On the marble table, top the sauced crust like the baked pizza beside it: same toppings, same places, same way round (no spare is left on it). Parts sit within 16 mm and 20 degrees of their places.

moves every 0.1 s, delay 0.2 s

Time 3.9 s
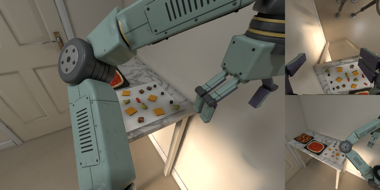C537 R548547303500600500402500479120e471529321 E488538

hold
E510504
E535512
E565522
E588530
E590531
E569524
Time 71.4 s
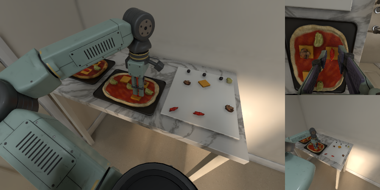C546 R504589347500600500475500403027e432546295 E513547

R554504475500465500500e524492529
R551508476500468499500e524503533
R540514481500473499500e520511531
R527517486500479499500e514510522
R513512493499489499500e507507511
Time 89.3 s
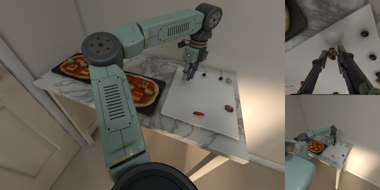C546 R551590373500600500585500553026e471543328 E513547

R451500492500546500500
R451500492500546500500
R451500492499546501500e466506477
R451501492499546501500e468500473
R451500492500546501500e469498470
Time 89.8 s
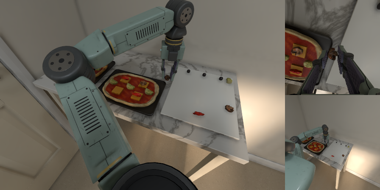C546 R526588369501600501597499475026e450549318 E513547

R451500492500547500500e470501469
R451500492500547500500e473499468
R451501492500547501500e475501468
R451500492500547501500e478500468
R452502492499545500500e481496467
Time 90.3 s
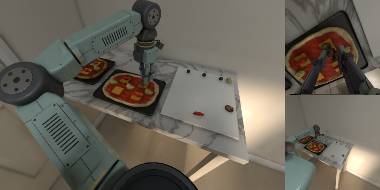C546 R500588365501600500546500411026e435549302 E513547

R451504492499544500500e482499468
R457507493500538501500e484504472
R466510494500532501500e489501477
R480509497500521500500e494499485
R492505499
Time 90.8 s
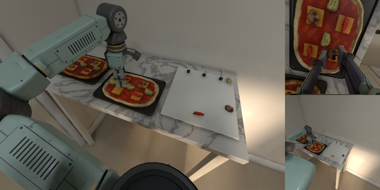C546 R476591361501600500473500404026e426550287 E513547

R498502500
R500500500500500501500
hold
R500503500
R500510500
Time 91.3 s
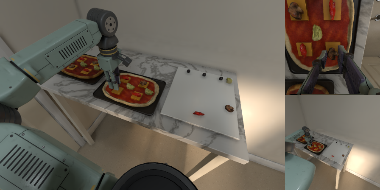C546 R472592360500600500461500408026e426549285 E513547

R500513500
R501510500
R501505500
R500502500
hold
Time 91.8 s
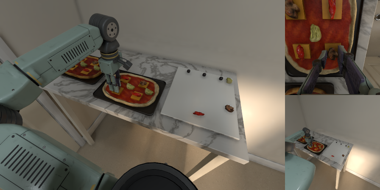C546 R472597360500600500461500408026e425551285 E513547

hold
hold
R500500500500500500535
hold
hold
hold
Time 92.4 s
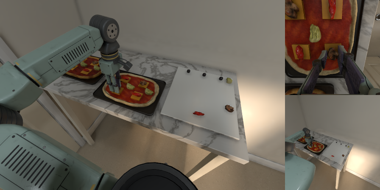C546 R472597360500600500461500408029e425552285 E513547

hold
hold
hold
hold
R500499500
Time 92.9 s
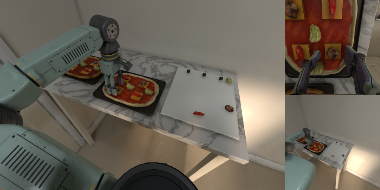C546 R472597360500600500461500408061e425552285 E513547

R500498500
R500491500
R500481500
R501467498
R502456494
R503449490
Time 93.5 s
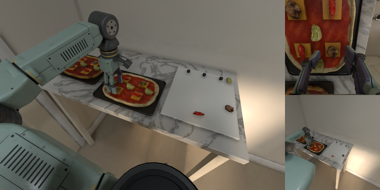C546 R472591360500600500461500408061e426548285 E513547

R504449487
R505453485e506482496
R505463485e503492499
R504475488e502499504
R502489494
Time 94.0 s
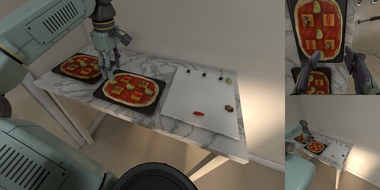C546 R474567354500600500461500408061e429539283 E513547

hold
hold
hold
hold
hold
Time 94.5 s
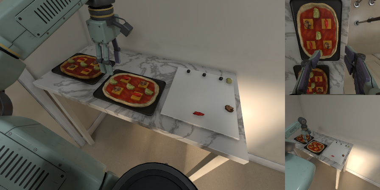C546 R475562352500600500461500408061e429539284 E513547

hold
hold
hold
hold
hold
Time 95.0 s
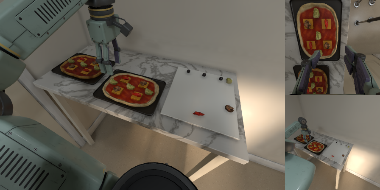C546 R475562352500600500461500408061e429539284 E513547

done
